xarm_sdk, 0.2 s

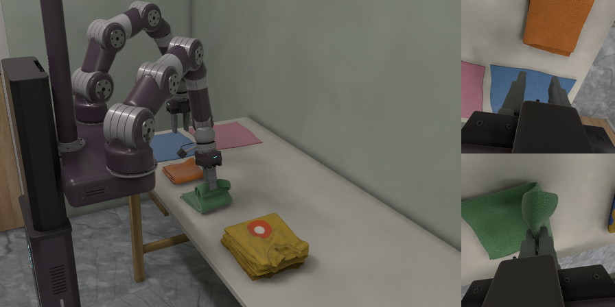R 389 9 857, 3 -25 -97, 9 -96 25, 9. L 417 342 940, -1 0 -100, -100 -2 1, 38. Base. Camera -257 -1280 1648, 44 79 -42, 88 -47 3
right.set_servo_cartesian([389.0, 9.3, 857.3, 165.4, -0.4, 5.5])
right.set_gripper_position(81)
left.set_servo_cartesian([417.3, 342.2, 940.3, 179.6, -0.1, -88.6])
left.set_gripper_position(340)
base.move(0.0, 0.0, 0.0)

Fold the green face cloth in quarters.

right.set_servo_cartesian([386.7, 26.1, 849.4, 161.9, -0.4, 5.8])
right.set_gripper_position(52)
left.set_servo_cartesian([417.3, 342.0, 940.2, 179.6, -0.1, -88.6])
base.move(-0.1, 0.1, 0.0)
